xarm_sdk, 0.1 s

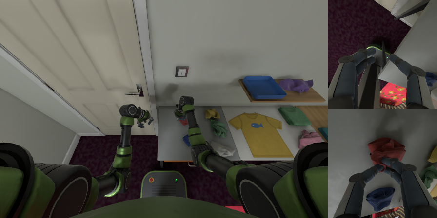R 573 -160 856, 12 -31 -95, 34 -88 33, 0, tips 0 -5 145, 12 7 146, -12 7 146. L 479 133 934, 1 0 -100, 38 -93 1, 30, tips 0 24 145, 12 -23 147, -12 -23 146. Base. Head 0 55. Camera 106 1 1668, 57 0 -82, 0 -100 0
right.set_servo_cartesian([573.3, -160.3, 856.0, 160.9, 0.0, 20.8])
right.set_gripper_position(0)
right.move_thumb(0.0, -5.0, 144.5)
right.move_index(11.5, 6.9, 146.1)
right.move_middle(-11.5, 7.1, 146.5)
left.set_servo_cartesian([479.2, 133.2, 934.3, 179.6, -0.4, 22.3])
left.set_gripper_position(202)
left.move_thumb(0.0, 24.1, 145.3)
left.move_index(11.5, -22.8, 146.7)
left.move_middle(-11.5, -23.1, 146.5)
base.move(0.0, 0.0, 0.0)
head.move(-0.1, 55.0)

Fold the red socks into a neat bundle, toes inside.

right.set_servo_cartesian([570.5, -153.4, 844.1, 167.2, -0.2, 21.2])
right.move_thumb(0.0, 23.7, 125.3)
right.move_index(11.5, -16.7, 133.0)
right.move_middle(-11.5, -17.7, 132.2)
left.set_servo_cartesian([475.2, 138.3, 934.6, 179.8, -0.3, 22.3])
left.move_thumb(0.0, 24.2, 145.3)
left.move_index(11.5, -22.6, 146.5)
left.move_middle(-11.5, -23.2, 146.4)
base.move(-0.1, 0.1, 0.0)
